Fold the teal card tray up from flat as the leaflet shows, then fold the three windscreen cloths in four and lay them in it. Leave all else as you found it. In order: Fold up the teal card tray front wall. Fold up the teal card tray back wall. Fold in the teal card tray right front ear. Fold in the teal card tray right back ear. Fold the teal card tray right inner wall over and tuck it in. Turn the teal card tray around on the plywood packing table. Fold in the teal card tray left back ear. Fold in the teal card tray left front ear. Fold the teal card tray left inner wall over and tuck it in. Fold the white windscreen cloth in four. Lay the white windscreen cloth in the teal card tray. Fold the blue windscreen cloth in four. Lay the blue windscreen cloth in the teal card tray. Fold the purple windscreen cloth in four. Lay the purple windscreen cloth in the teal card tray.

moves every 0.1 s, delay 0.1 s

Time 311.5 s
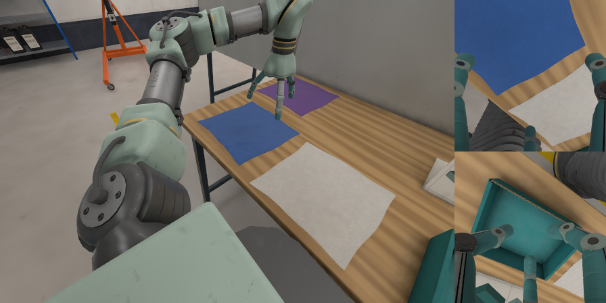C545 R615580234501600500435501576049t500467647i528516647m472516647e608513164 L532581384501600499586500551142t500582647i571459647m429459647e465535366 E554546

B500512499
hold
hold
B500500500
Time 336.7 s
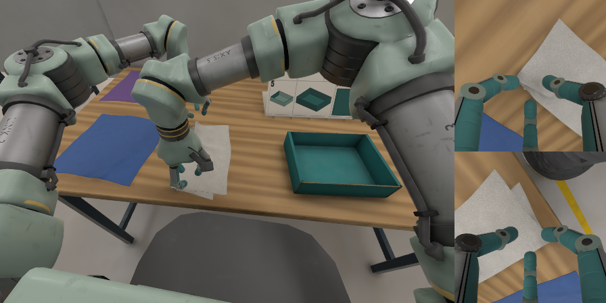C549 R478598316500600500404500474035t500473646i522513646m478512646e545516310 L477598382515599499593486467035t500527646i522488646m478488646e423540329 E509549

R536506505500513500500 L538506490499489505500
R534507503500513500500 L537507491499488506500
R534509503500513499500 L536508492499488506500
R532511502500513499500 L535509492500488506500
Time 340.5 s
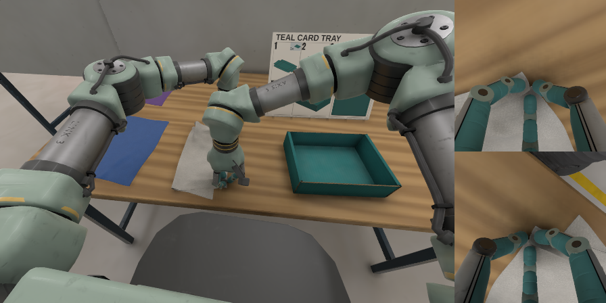C549 R499614323500600500400500505010t500490647i512506646m488507646e562526313 L501614375500600500600500499010t500511647i513493646m489493646e444547333 E509549

Rt500505500i496498501m504498501 L498503496t500495500i497502501m503502501
Rt500506499i496498500m504498500 Lt500494499i496502500m504502500
Rt500506499i495498500m505498500 Lt500493499i499499500m504502500
Rt500507499i499500500m505498500 Lt500493499m505503500
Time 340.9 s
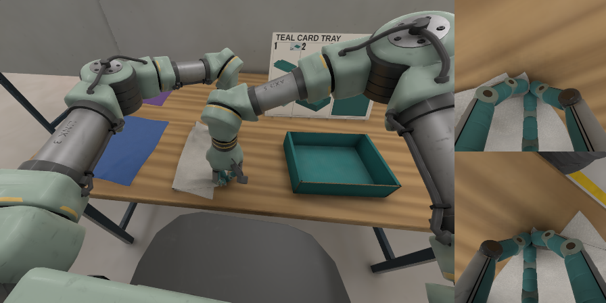C549 R499614324500600500400500505002t500493648i509505647m491504647e562526314 L500614374501600500600499499003t500507648i511495647m492495647e443547333 E509549

Rt500504498i496498498m503499498
Rt500509495i490494495m509495495 Lt500496498i499501499m502501499
Rt500513493i485491491m515492491 Lt500492496i492505497m507504496
Rt500514492i483490490m516491490 Lt500488493i487508493m512507492
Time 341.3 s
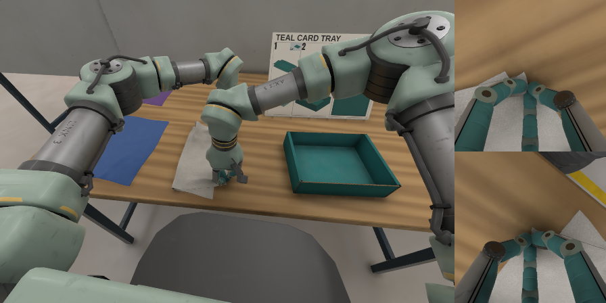C549 R499614324500600500400500505000t500495648i508505647m492504647e562526314 L500614374501600500600499499002t500505648i512493647m493496647e443547333 E509549

Lt500485492i484510491m515509490
hold
Lt500486492
Li485509491
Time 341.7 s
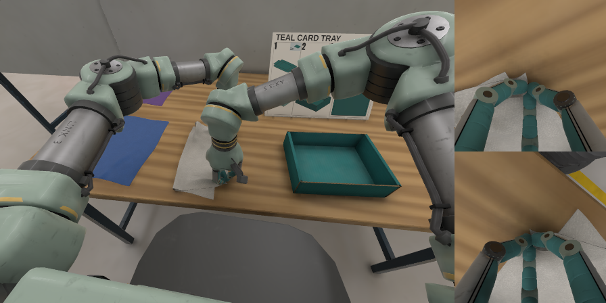C549 R499614324500600500400500505000t500496647i507505647m492503647e562526314 L500614374501600500600499499000t500504648i510493647m494496647e443547333 E509549

L499504499500500501500
R501502499 L499503499
R500501499 L498501499
R500497499 L497497499
R498492499 L496492499
R497486499 L495486499
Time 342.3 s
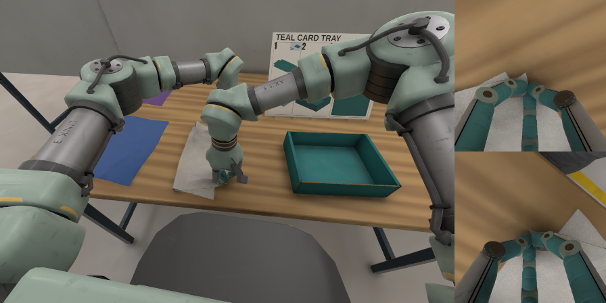C549 R499614324500600500400500505000t500496647i507505647m492503647e562526313 L500614374500600500600500499000t500504648i510493647m494496647e443547333 E509549

R494481499 L495481499
R493479499 L494479499
R492480500 L492479499
R491481500 L490481500
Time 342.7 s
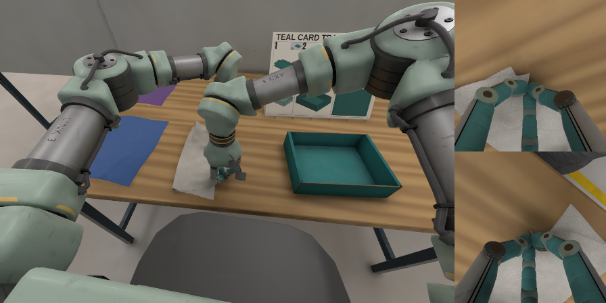C549 R497609323500600500400500505000t500496647i507505647m492502647e561522312 L498609374500600500600500499000t500504648i510493647m494495647e441543332 E509549

R489482500 L489482500
R490484500 L489484500
R491487501 L491487500
R494491500 L494491500
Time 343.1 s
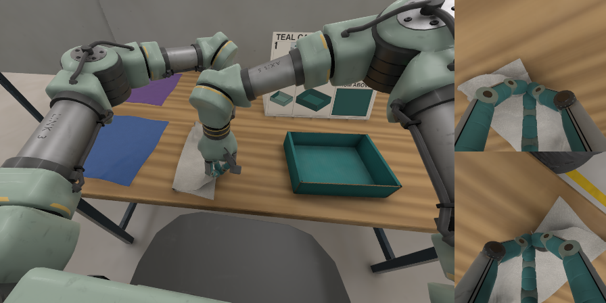C549 R494604324500600500400500505000t500496647i507505647m492502647e558520311 L495604374500600500600500499000t500504648i510493647m494495647e438540332 E509549

hold
hold
L500498499
hold
